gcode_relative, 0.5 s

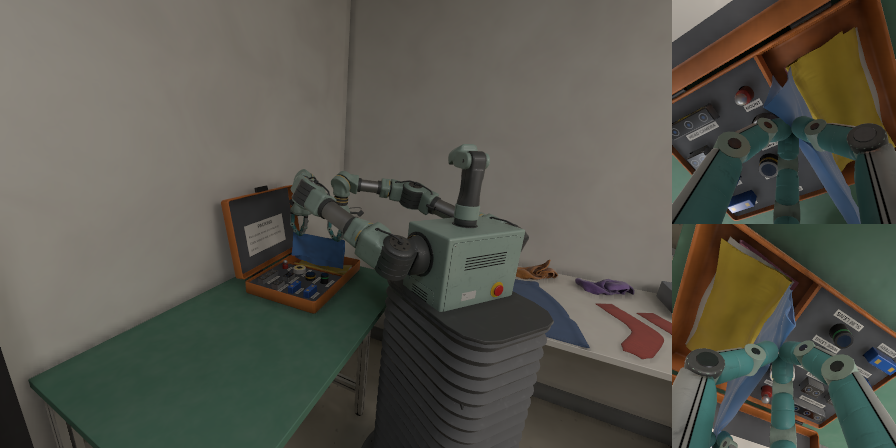R 522 183 196, 5 5 -100, -69 72 0, 0, tips 0 -14 145, 6 1 147, -4 1 147. L 652 309 191, 8 7 -99, 69 -72 0, 2, tips 0 16 144, 4 1 147, -6 1 147. Base. Camera -607 678 622, 88 -38 -28, -39 -92 4

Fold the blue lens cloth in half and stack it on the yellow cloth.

T1 G91 G1 X0.0 Y1.3 Z-10.0 A-0.1 B0.1 C0.5 S10.1
T2 G91 G1 X-2.0 Y2.9 Z-10.6 A0.0 B0.0 C0.5 S14.3
